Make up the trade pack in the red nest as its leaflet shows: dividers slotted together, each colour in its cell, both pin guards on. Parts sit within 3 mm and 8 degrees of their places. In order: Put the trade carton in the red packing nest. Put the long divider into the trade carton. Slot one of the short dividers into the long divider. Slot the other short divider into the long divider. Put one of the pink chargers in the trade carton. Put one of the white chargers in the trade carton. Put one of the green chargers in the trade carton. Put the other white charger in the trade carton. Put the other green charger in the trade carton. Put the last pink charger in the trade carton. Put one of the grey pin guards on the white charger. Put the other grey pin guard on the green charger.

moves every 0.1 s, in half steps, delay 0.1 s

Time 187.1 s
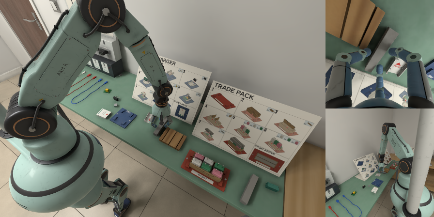C547 R502666377500600500413500548047t500468646i528516647m472516646e463526361

R500506500
hold
R500502500
hold
Rt500499501
Rt500505501i495497500m505497500
Rt500511500i489494500m510494500
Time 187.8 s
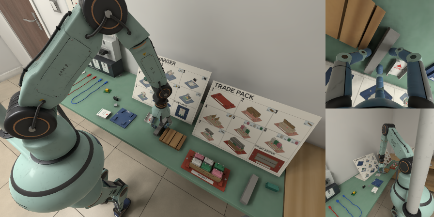C547 R502667378500600500413500548045t500470647i527515647m473515646e464527362

Rt500513500m510494500
Rt500502499i498499499m502499499
Rt500502498i499498498m501499498
Rm501498498
Rt500505499i496497499m504497499
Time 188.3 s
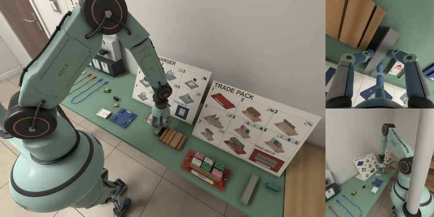C547 R502667377500600500413500549031t500476646i520512646m480513646e464527362

hold
hold
R500484500
R500466500i500497500m500497500
R503446497500506500500
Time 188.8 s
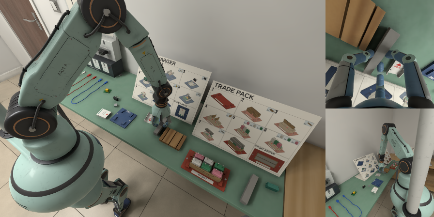C547 R502663378500600500413500549028t500477647i518512646m482512646e462524361

R510432490500514500500
R531426470500534500500
R550434449500552502500
R566454432498560502500
R575474426498562500500
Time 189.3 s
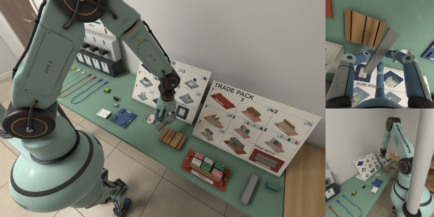C547 R512646367500600500435500576028t500476647i518512646m482512646e457517351

R578486425498562500500
R578490423498562500500
R576492422498562500500
R576492424498560498500
R578492425498560498500
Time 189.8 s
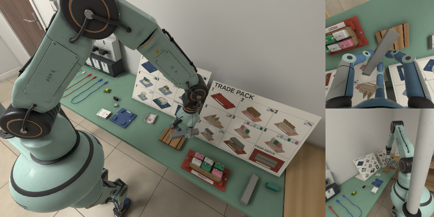C547 R533643346500600499489501599028t500476647i518512646m482512646e467523340

R578494423500560500500
R578496421500562500500
R576498424498560498500
R560504439498548498500
R542512458498536500500
